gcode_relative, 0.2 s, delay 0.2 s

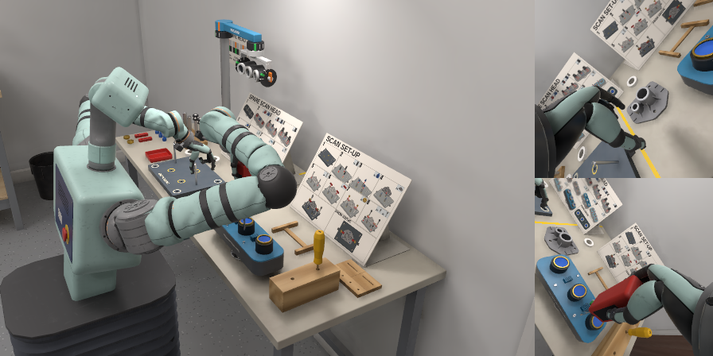R 420 -57 1111, -1 -2 -100, 96 26 -2, 36, tips 12 14 105, 17 63 106, 3 63 105. L 442 300 969, 0 1 -100, -100 9 1, 40, tips 13 -3 105, 13 -75 105, 6 -37 62. Base. Camera -151 -1180 1746, 44 77 -46, 87 -49 1

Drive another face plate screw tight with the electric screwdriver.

T1 G91 G1 X-0.4 Y0.2 Z-2.1 A0.0 B0.0 C0.0 S20.8
T2 G91 G1 X0.0 Y0.0 Z0.0 A0.0 B0.0 C0.0 S39.7
